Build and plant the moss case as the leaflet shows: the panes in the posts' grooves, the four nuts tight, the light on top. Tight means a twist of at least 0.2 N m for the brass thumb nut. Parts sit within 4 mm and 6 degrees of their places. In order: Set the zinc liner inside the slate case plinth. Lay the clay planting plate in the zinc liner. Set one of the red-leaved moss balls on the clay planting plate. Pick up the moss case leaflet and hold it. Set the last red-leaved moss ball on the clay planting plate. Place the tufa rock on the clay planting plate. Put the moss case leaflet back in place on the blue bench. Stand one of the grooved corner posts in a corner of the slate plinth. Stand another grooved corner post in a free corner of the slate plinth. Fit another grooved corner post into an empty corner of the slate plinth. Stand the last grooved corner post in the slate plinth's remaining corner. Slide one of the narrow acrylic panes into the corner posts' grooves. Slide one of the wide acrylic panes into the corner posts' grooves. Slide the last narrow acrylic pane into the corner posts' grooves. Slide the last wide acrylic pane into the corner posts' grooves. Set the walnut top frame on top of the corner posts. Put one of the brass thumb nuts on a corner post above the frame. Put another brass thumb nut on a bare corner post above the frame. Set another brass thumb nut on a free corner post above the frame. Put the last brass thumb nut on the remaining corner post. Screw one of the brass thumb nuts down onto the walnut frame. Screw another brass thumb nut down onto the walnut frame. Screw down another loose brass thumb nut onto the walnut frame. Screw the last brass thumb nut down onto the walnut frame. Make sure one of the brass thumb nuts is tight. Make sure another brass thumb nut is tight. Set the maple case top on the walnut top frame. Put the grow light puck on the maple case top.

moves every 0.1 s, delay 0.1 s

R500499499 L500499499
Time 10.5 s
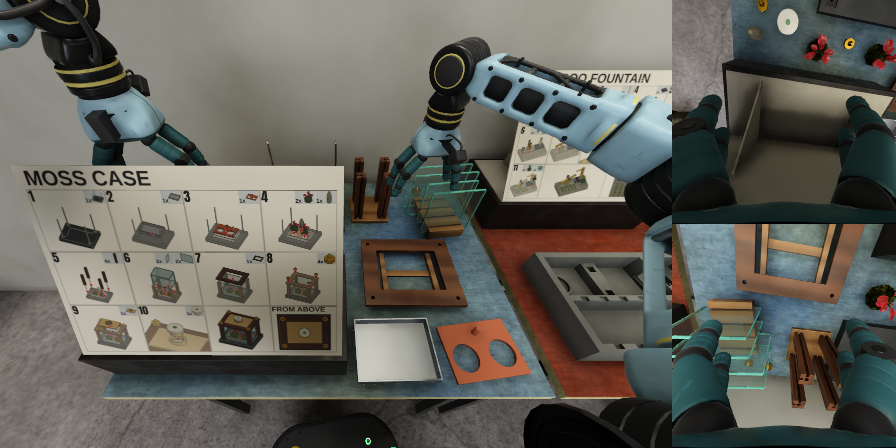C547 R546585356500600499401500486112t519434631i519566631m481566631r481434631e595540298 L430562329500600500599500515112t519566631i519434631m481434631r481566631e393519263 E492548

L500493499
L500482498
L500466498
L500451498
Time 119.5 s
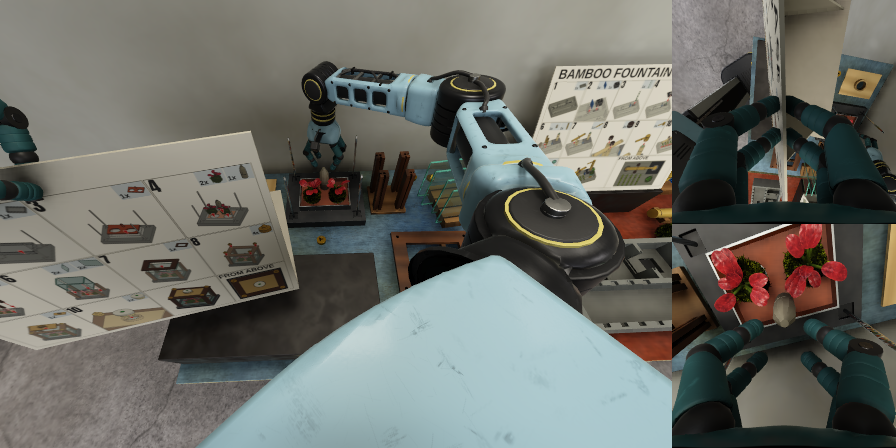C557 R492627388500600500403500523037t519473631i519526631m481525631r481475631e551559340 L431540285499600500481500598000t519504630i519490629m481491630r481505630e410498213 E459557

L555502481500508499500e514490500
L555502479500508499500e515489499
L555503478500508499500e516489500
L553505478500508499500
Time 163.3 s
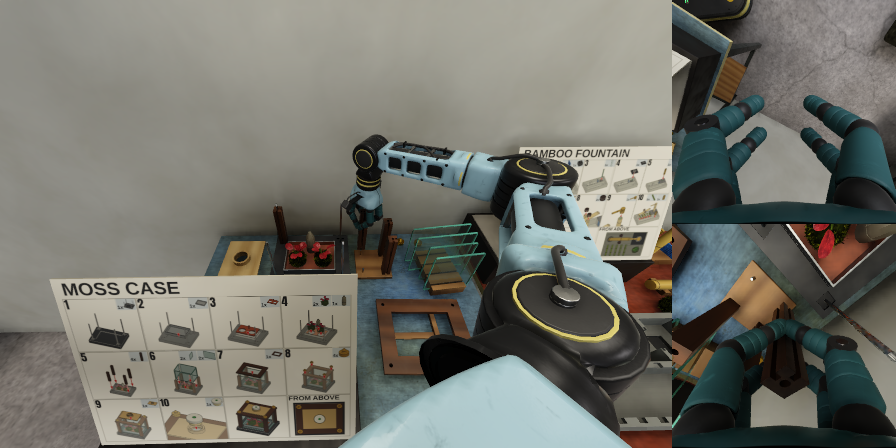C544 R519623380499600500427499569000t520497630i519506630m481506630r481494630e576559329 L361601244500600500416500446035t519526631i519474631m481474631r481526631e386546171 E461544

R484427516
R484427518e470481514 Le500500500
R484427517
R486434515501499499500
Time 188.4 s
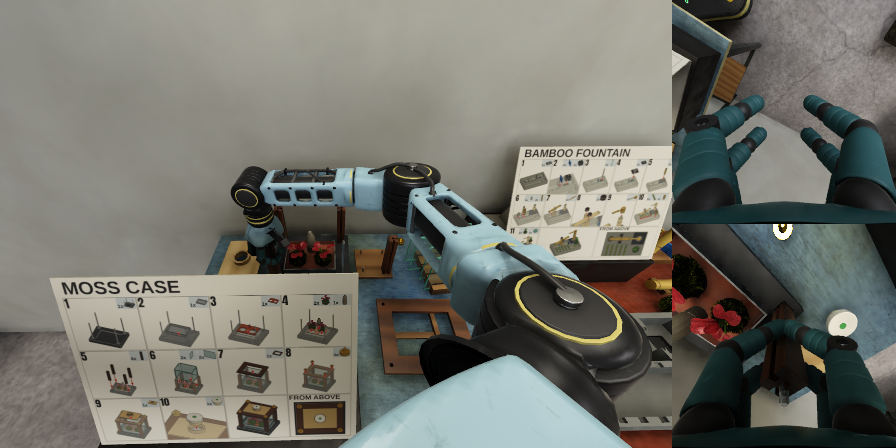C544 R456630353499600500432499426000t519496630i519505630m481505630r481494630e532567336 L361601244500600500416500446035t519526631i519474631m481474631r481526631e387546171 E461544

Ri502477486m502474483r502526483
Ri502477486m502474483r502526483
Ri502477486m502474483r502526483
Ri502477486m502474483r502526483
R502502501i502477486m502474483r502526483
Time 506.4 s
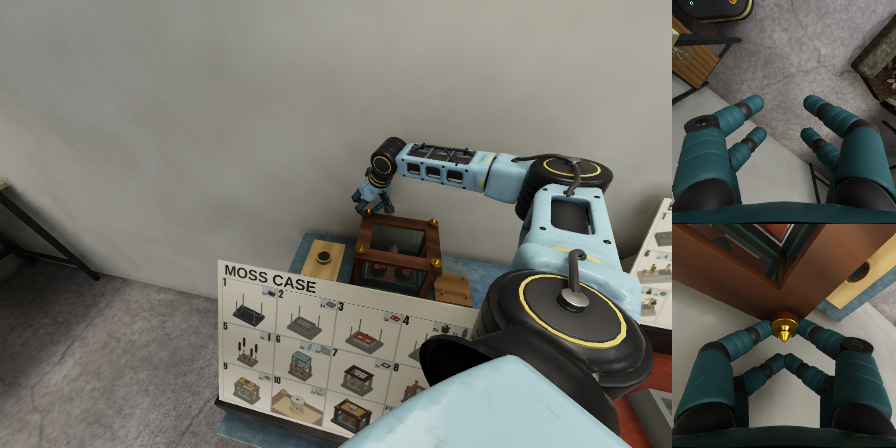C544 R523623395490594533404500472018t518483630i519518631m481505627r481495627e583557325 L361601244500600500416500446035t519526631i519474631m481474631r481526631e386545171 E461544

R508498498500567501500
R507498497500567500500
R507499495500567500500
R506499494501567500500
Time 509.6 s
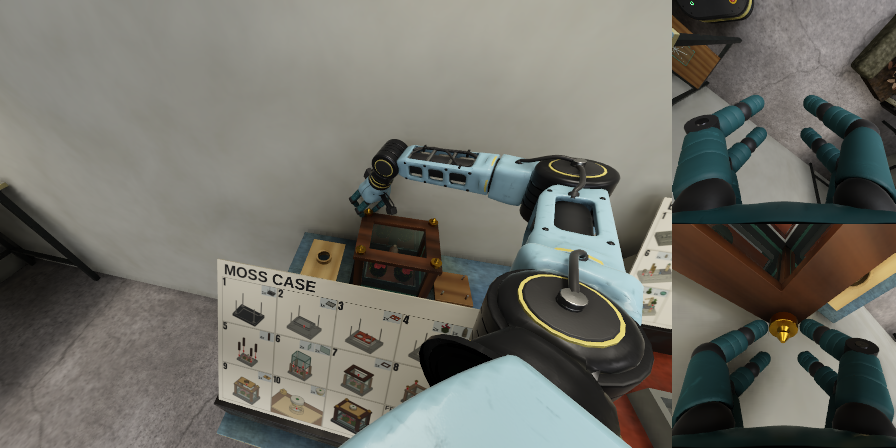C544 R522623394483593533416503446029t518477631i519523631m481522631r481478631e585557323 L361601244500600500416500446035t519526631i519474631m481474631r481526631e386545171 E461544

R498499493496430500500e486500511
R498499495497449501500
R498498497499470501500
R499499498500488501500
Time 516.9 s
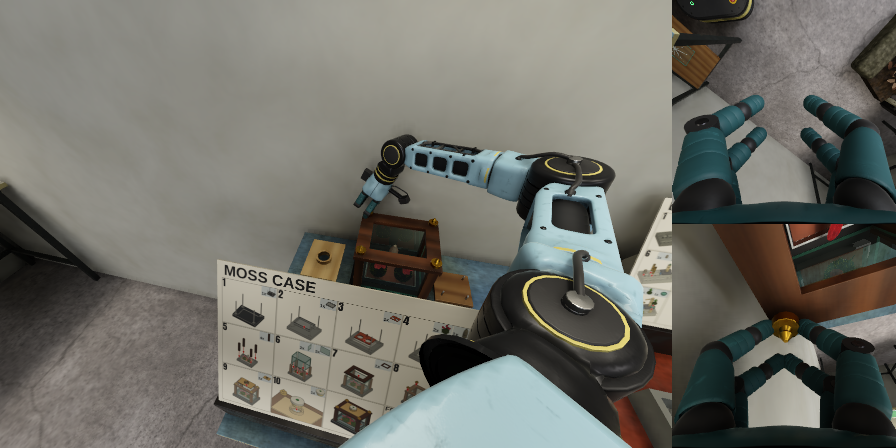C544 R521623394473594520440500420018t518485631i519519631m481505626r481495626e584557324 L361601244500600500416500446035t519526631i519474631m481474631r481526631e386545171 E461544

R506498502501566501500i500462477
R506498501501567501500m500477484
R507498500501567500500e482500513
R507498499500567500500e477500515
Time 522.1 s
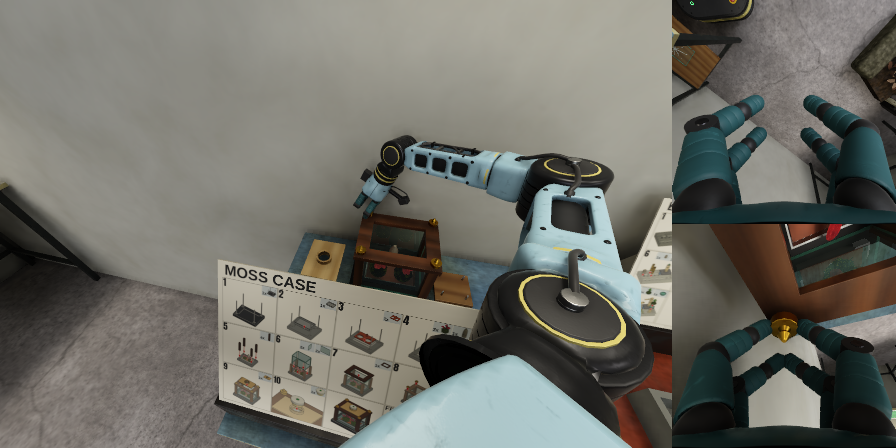C544 R521624394473594521439500420019t519483630i519518631m481505627r481495627e584557324 L361601244500600500416500446035t519526631i519474631m481474631r481526631e387545171 E461544

R507498503501566501500m500476484r500524484
R507498502501567501500
R508498500501567501500
R508499499500567501500
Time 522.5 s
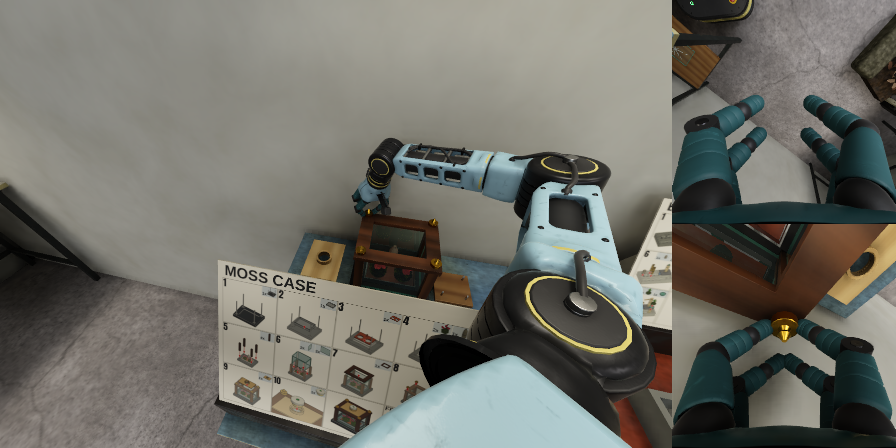C544 R524624395494594534402500481019t519483630i519518631m481505627r481495627e583557325 L361601244500600500416500446035t519526631i519474631m481474631r481526631e387545171 E461544

R508499498500567501500e474500517
R507499497500567500500e469500517
R507498496501567500500e469500516
R506499494501567500500e468500515
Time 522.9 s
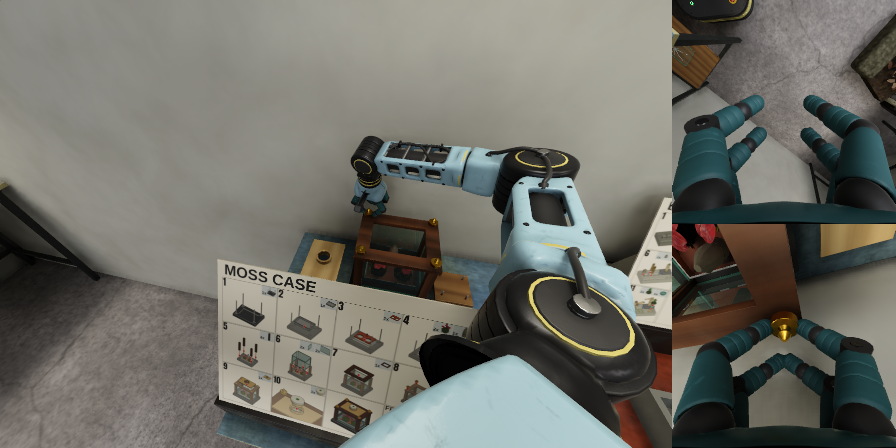C544 R527623395518594529415500553019t519483630i519518631m481505627r481495627e576557329 L361601244500600500416500446035t519526631i519474631m481474631r481526631e387545171 E461544

R505499494500567500500
R504499493500567500500
R502499493500567500500
R501499492500567501500
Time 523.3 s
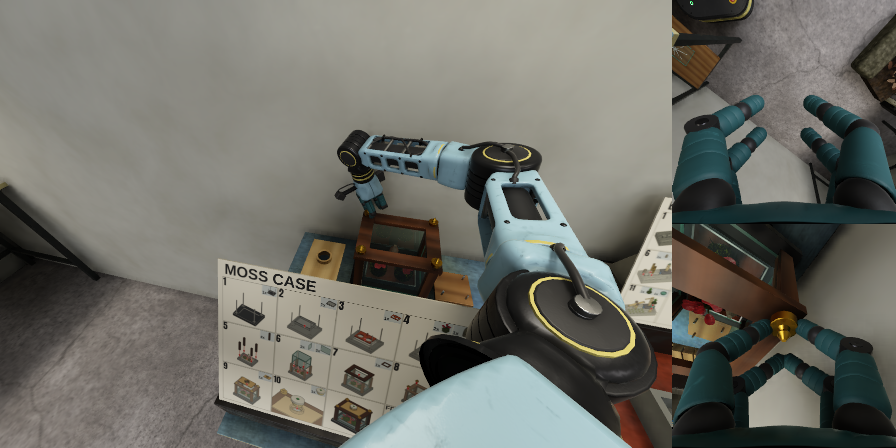C544 R528623392533594509474500596018t519483630i519517631m481505627r481495627e566557334 L361601244500600500416500446035t519526631i519474631m481474631r481526631e387545171 E461544

R500499493500555501500
R500499496500536501500i501462477
hold
hold
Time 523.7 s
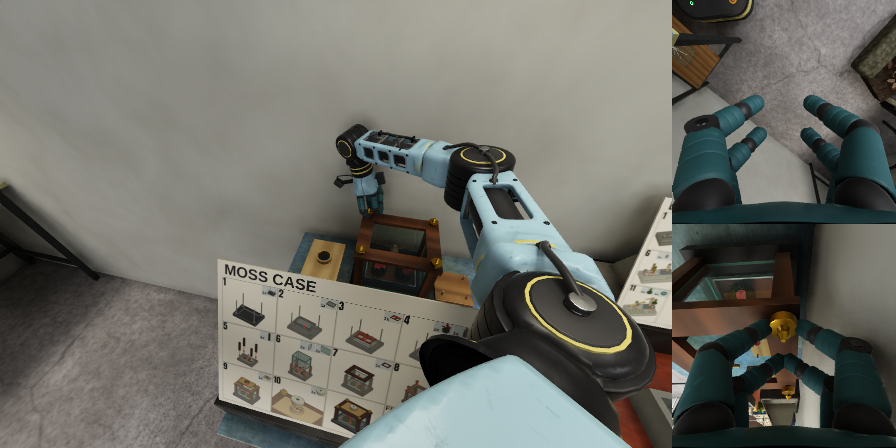C544 R528623390533594490529500596019t519482630i519517631m481505627r481495627e558559336 L361601244500600500416500446035t519526631i519474631m481474631r481526631e387545171 E461544

hold
hold
R501499500501494500500t499520492i501470485m500482489r500519489
R501498501502485500500t500507498i500489496m500493497r500507497
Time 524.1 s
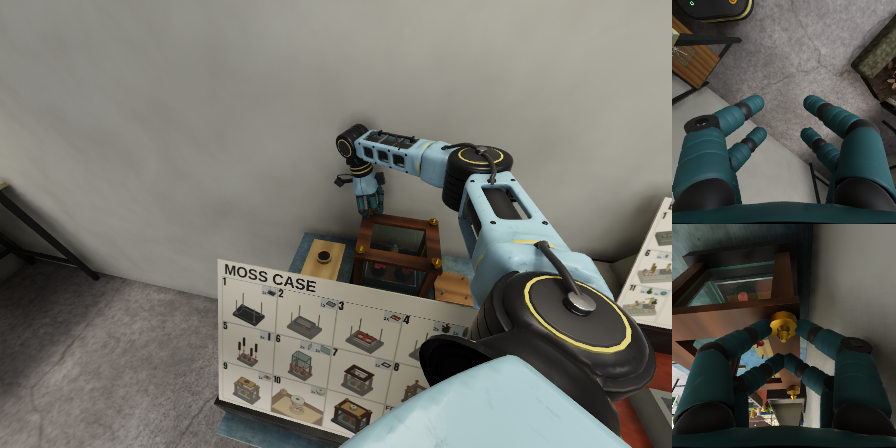C544 R528623390532594489532500595019t519482630i519517631m481505627r481495627e557559336 L361600244500600500416500446035t519526631i519474631m481474631r481526631e387545171 E461544

R502498503503466499500t500499500i500501500m500501500r500499500
R501497505503448498500t500497500i500503500m500503500r500497500e524492493
R500496506503436497500t500497500i500504500m500504500r500496500e529492491
R499496506502430497500e532492489
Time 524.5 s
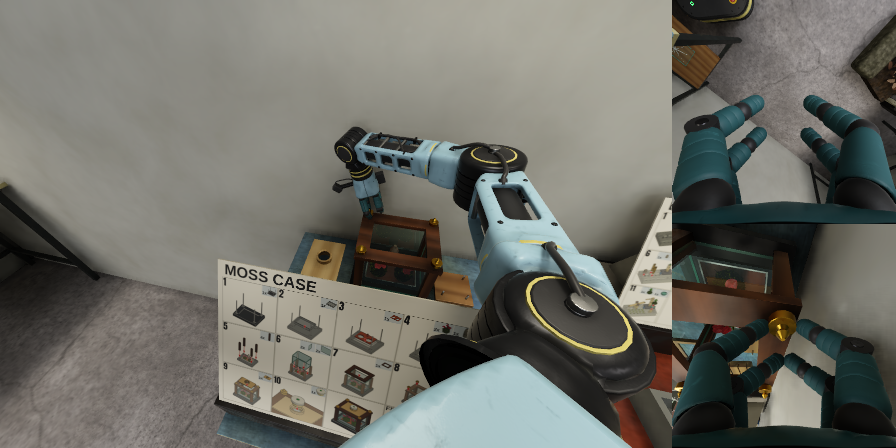C544 R529623392535593506493496600024t519479631i519519631m481508627r481492627e562558335 L361601244500600500416500446035t519526631i519474631m481474631r481526631e387545171 E461544

R497497505501429496500
R495497504500429496500m500502500r500498500
R494497503500430496500t500501500i500501500m500508502r500492502
R494497502500431496500t499500500m500510503r500490503
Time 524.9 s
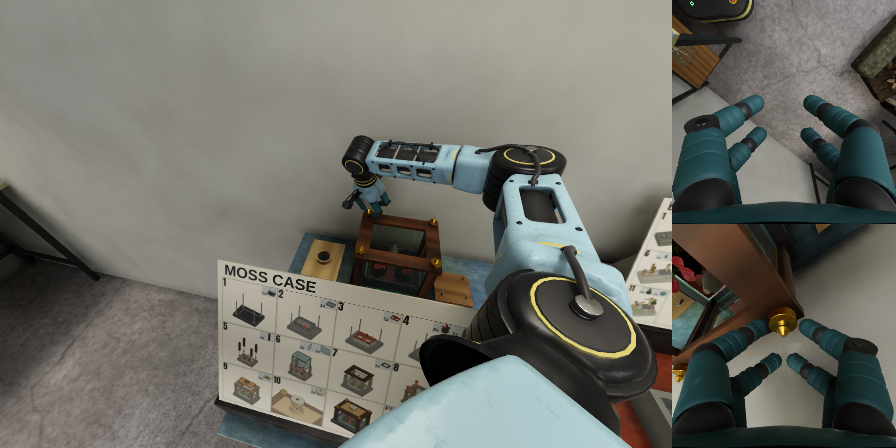C544 R527622394523592531424497565028t519478631i519522631m481511627r481489627e572556331 L361601244500600500416500446035t519526631i519474631m481474631r481526631e387545171 E461544

R493496501500431496500m500509503r500490503
R493496500499430496500t500499500m500507502
R493497498499430496500r500496501
R494497497499429496500
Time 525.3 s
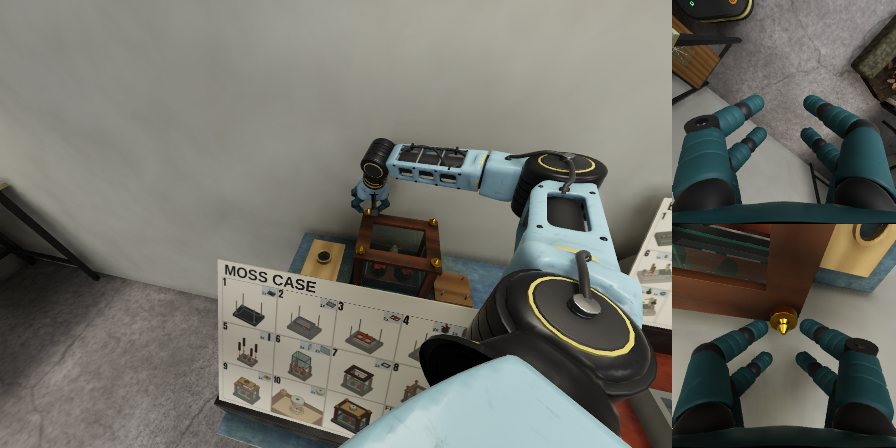C544 R524621395498592539400501493029t518478631i519523631m481521630r481479631e582556325 L361601244500600500416500446035t519526631i519474631m481474631r481526631e386545171 E461544

R494497496499429497500
R495496495498429497500
R496497494497428498500r500499500
R497497494496430499500e485499512
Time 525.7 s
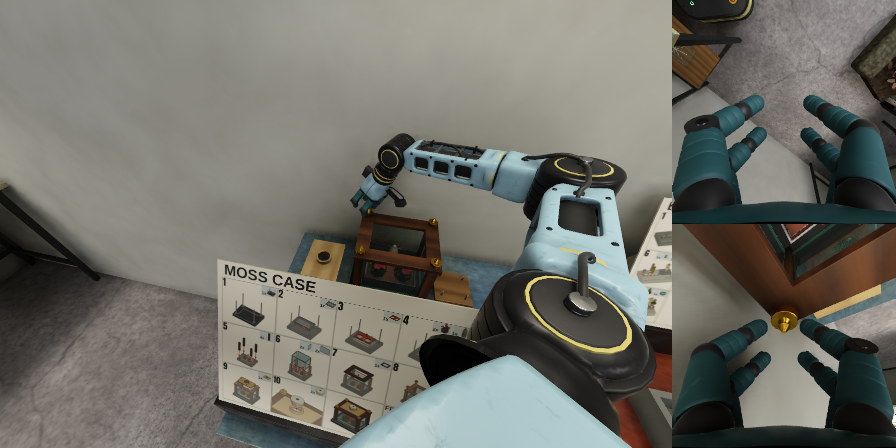C544 R521620394475593525435503424029t519477631i519523631m481522631r481478631e585556323 L361601244500600500416500446035t519526631i519474631m481474631r481526631e386545171 E461544

R498497495497449501500e486499511
R499497497498471501500e490498507
R500498497500488501500
hold
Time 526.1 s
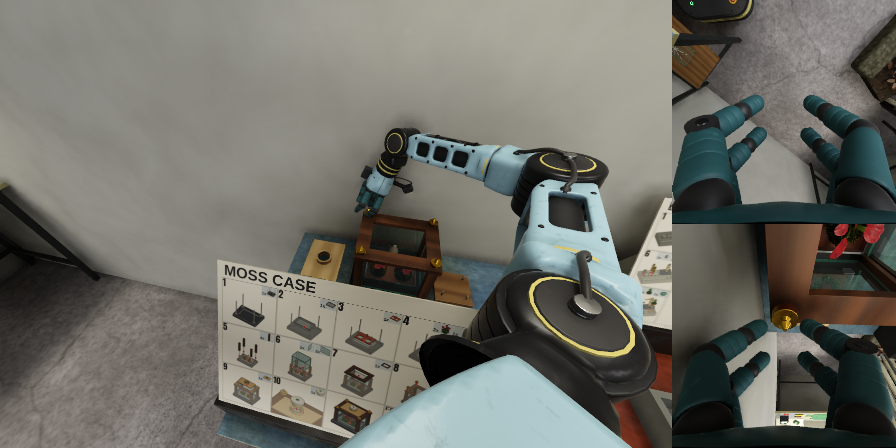C544 R520620392466594506483500401029t519477631i519523631m481522631r481477631e582556325 L361601244500600500416500446035t519526631i519474631m481474631r481526631e387545171 E461544

hold
hold
hold
R500500500500502500500t500504500i500494499m500496500r500504500
R500500500500505500500
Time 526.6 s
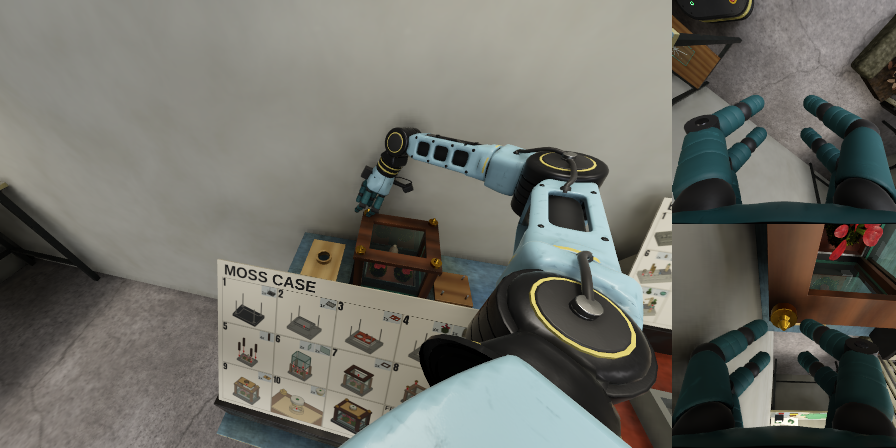C544 R520620392466594506485501401029t519477631i519522631m481522631r481477631e582556325 L361601244500600500416500446035t519526631i519474631m481474631r481526631e386545171 E461544

R500500500500508500500t500504500i500495500m500496500r500504500
R500500500500513500500t500504500i500496500m500496500r500504500
R501500501500521500500t500504500i500496500m500496500r500504500
R502501502500530500500t500504500i500495500m500496500r500504500
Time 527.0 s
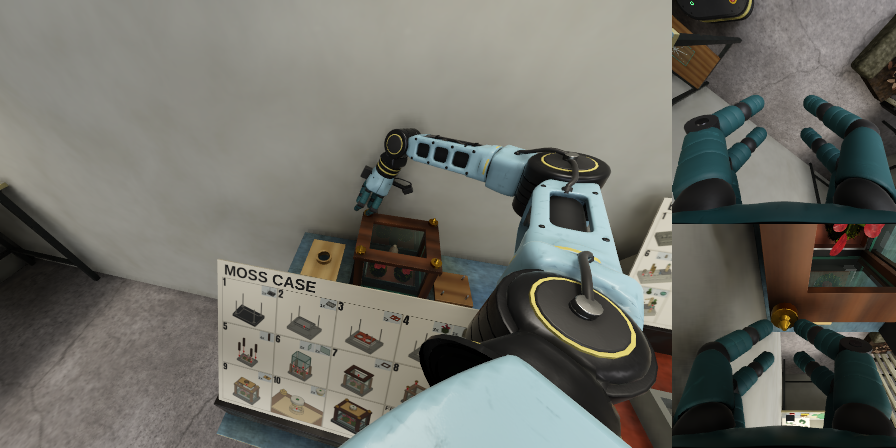C544 R520620392466594509475500403017t519483631i519516631m481517631r481482631e582556325 L361601244500600500416500446035t519526631i519474631m481474631r481526631e386545171 E461544

R503504503500543500500t500504500i500496500m500496500r500504500
R504506504500554500500t500504500i500496500m500496500r500504500
R505508504500561501500t500504500i500501500m500496500r500504500
R506510505500565501500t500499500m500496500r500504500
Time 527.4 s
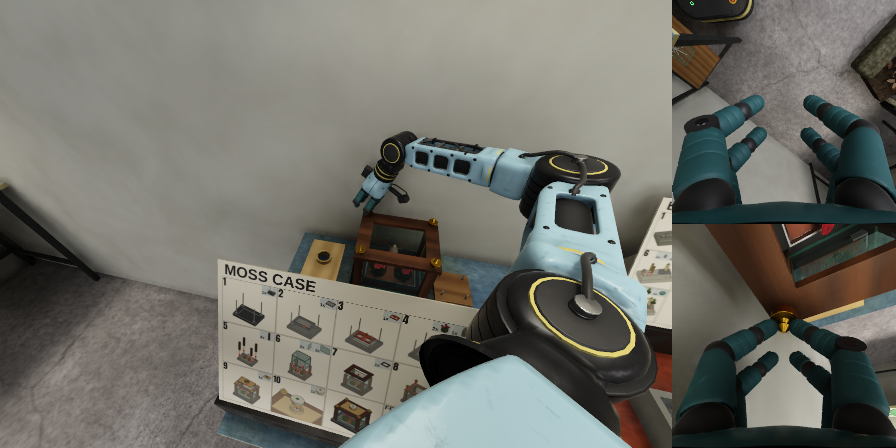C544 R521621394475594523433500426010t518487631i519513631m481513631r481487631e584556324 L361601244500600500416500446035t519526631i519474631m481474631r481526631e386545172 E461544

R507511504500566501500t500499500m500496500r500504500
R507511503500567501500m500496500r500504500e485500512
R508511502500567501500i500503501m500496500r500504500e480498514
R509510501500567501500t501498500m500496500r500504500e476498515
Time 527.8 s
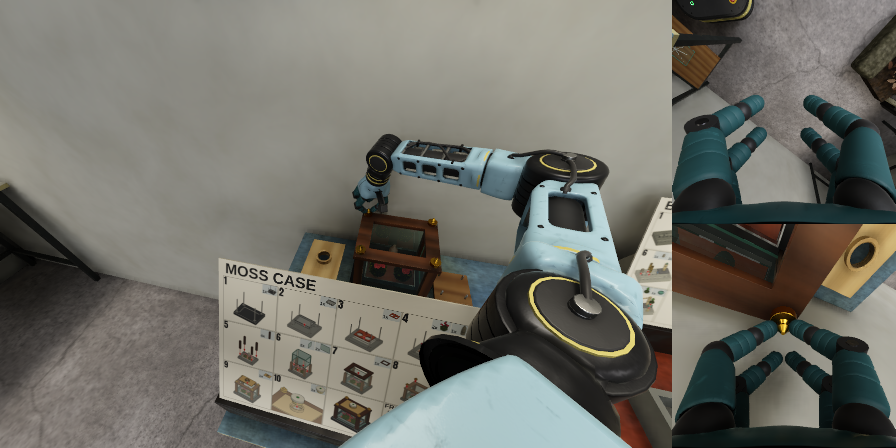C544 R524621396497594534400500490010t518486630i519512630m481508631r481491631e582556327 L361601245500600501416500446035t519526631i519474631m481474631r481526631e386545173 E461544

R509510499500567500500t501502500i500497500m500495498r500505498e472500516
R508510498500567500500t501512496i500483493m500482490r500519490
R508510496501567500500t501520491i500471484m500470479r500530479
R507510495501567500500t501523488i500467479m500467475r500533475
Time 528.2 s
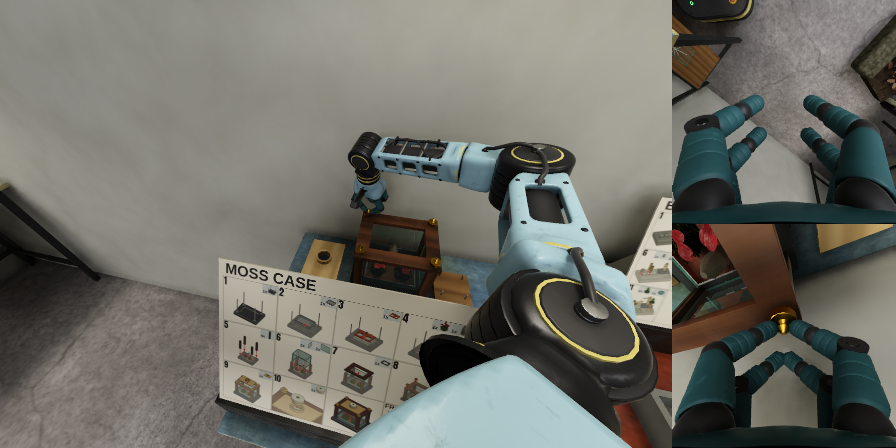C544 R526621395520594527420499560009t517487630i519512629m481505630r481495630e574555331 L361601245500600500416500446035t519526631i519474631m481474631r481526631e386545173 E461544

R506510495500567499500m500468476
R505510494500567499500
R504510493499567499500
R502509493500563499500e473506507
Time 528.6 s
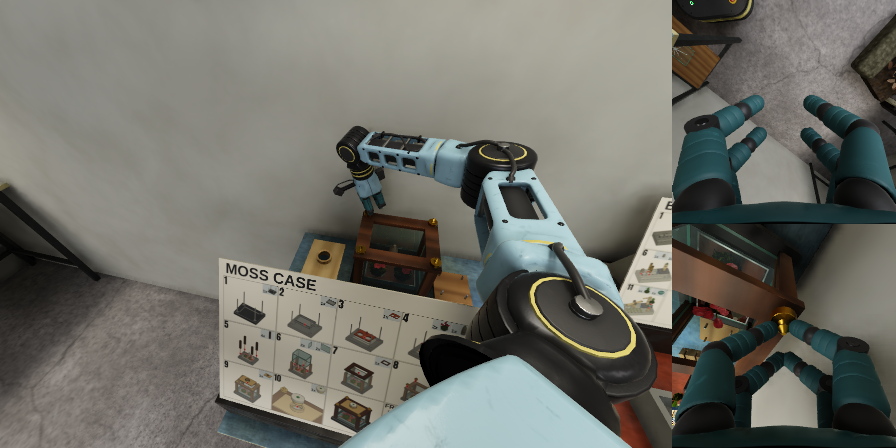C544 R528621393532594506483499598009t517487629i519513629m481505630r481495630e564557336 L361601245500600501416500446035t519526631i519474631m481474631r481526631e387545173 E461544

R502509495499546499500e480504505 Le500498500
hold
R502509499499510499500
hold
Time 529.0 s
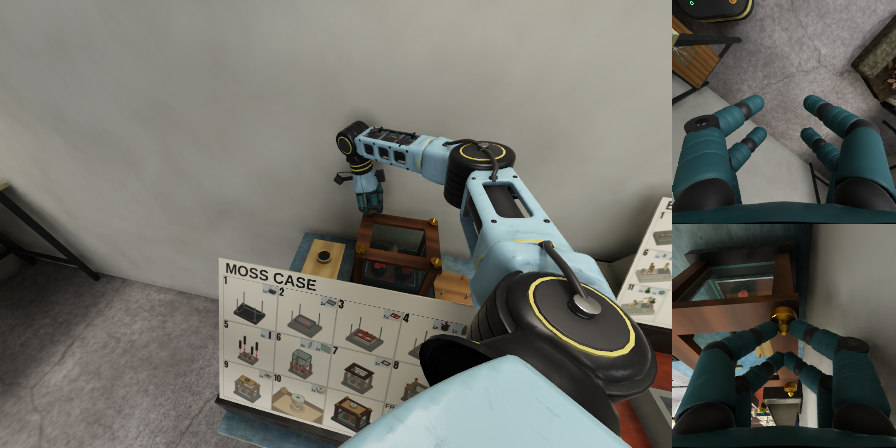C544 R528621391532594491531499595009t517487629i519512629m481505630r481495630e557558337 L361601245500600501416500446035t519526631i519474631m481474631r481526631e387545173 E461544

hold
hold
hold
R503506500499498499500i500467480m500469477r500531477
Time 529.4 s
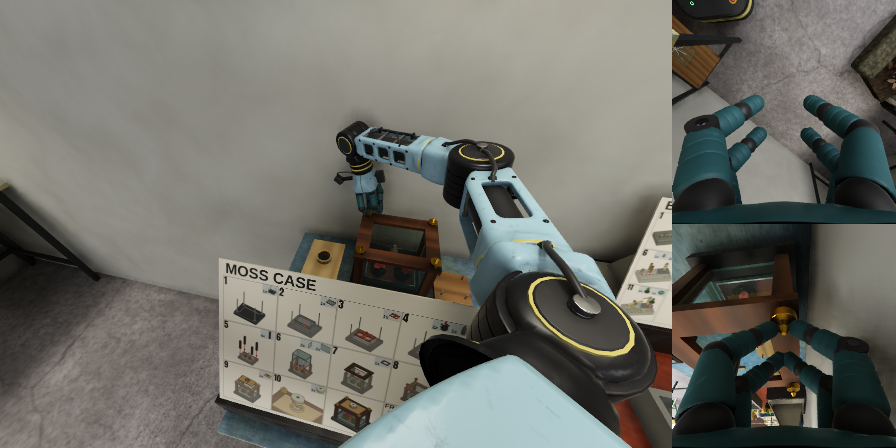C544 R528621391531594490532499595009t517487629i519513629m481505630r481495630e557558337 L361601245500600501416500446035t519526631i519474631m481474631r481526631e387545173 E461544

R503502500500495499500t501514493i500477488m500480486r500520486
R503498500501490498500t501501499i500496498m500501497r500499497
R503495501501482498500t501492501i500508501m500516501r500484501
R503494503501466498500t501490502i500511502m500517502r500484502
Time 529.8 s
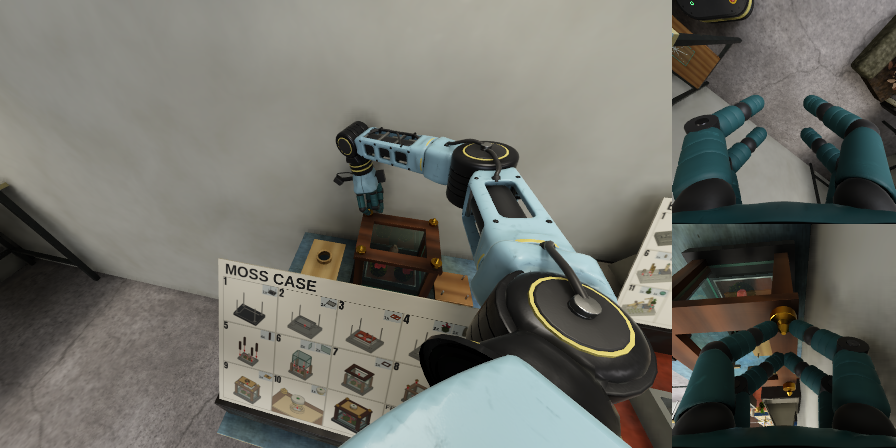C544 R528621390533594493526498597010t518486629i519512629m481506629r481493629e559557336 L361601244500600500416500446035t519526631i519474631m481474631r481526631e387545172 E461544

R502495504502449498500t500490502i500511502
R500496504502437497500t500496501i500505501m500507501
R498498504502431496500e530495490
R496499505501430495500t500501500e530495488
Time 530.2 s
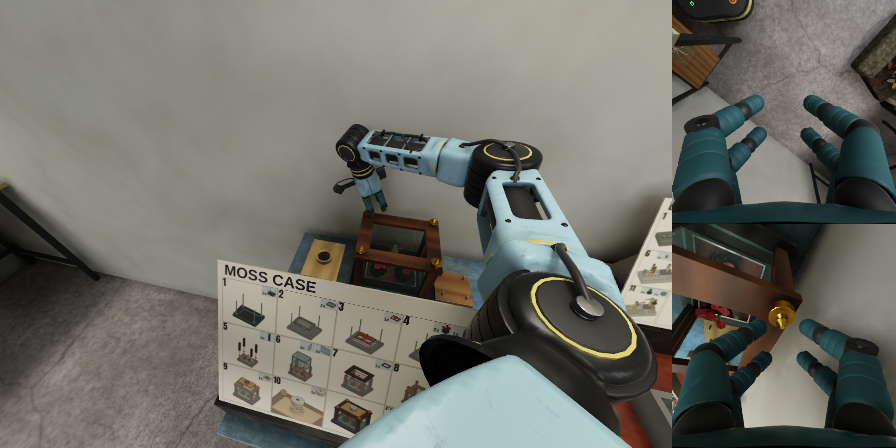C544 R528620392533593514471496596029t518477631i519522631m481521631r481479631e565556334 L361601244500600500416500446035t519526631i519474631m481474631r481526631e387545171 E461544

R495499505501431495500
R494500503500431496500
R494499502500431496500
R493499500499431496500
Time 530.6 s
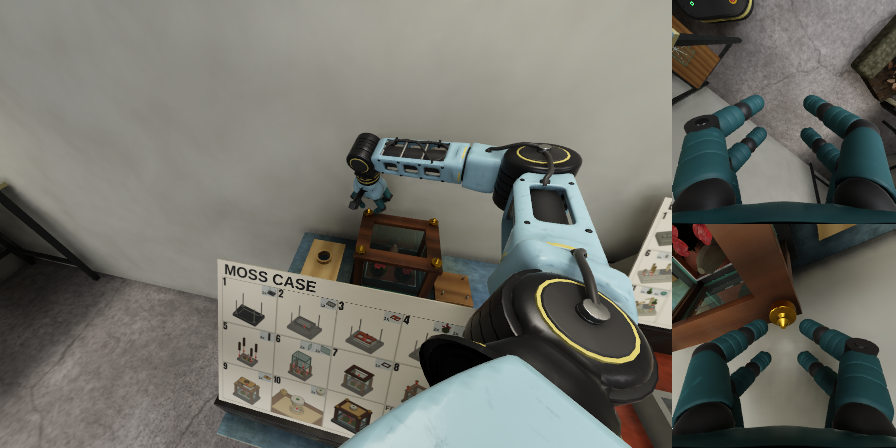C544 R526619395517592536412498547028t518478631i519522631m481522631r481479631e575555329 L361600244500600500416500446035t519526631i519474631m481474631r481526631e387545171 E461544

R493499500499431496500
R493500498499431496500
R493500497499430496500
R494500496498430497500
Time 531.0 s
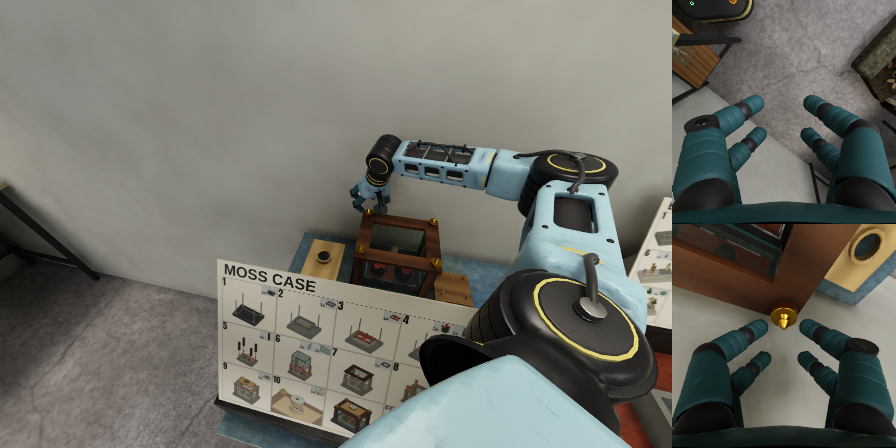C544 R523619395492592538404502472028t518478631i519522631m481522631r481478631e583555324 L361600244500600500416500446035t519526631i519474631m481474631r481526631e386545171 E461544

R495500495498429497500
R496499494497428499500
R498500494496431500500e486499511
R498499495497450501500e486497512
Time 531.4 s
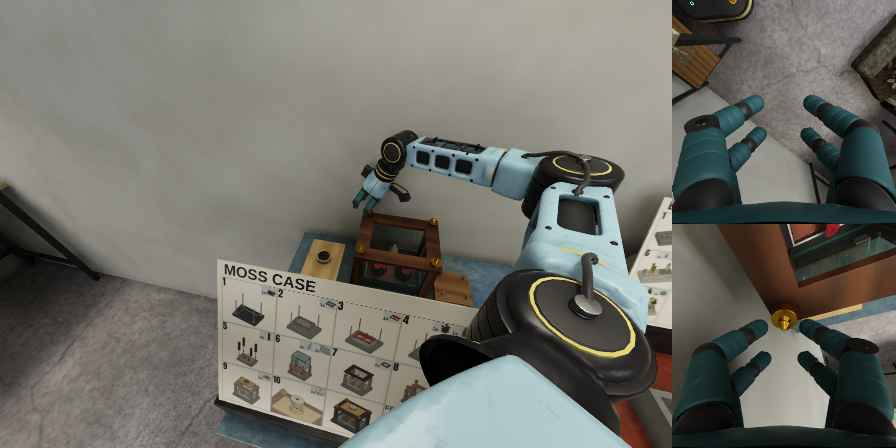C544 R521620393471594518452502412028t518478631i519522631m481522631r481478631e585556323 L361600244500600500416500446035t519526631i519474631m481474631r481526631e386545171 E461544

R499498497499471501500
hold
hold
hold
